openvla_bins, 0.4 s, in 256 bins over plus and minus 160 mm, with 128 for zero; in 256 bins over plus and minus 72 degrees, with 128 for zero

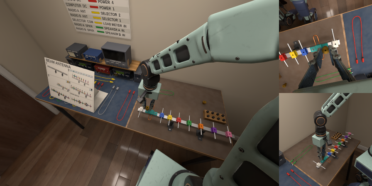R 47 78 604, 0 62 78, -95 -24 19, 22. Head 33 52. Camera 676, 0 -62 -78

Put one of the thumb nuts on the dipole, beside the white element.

128 135 135 128 128 128 27 128 128
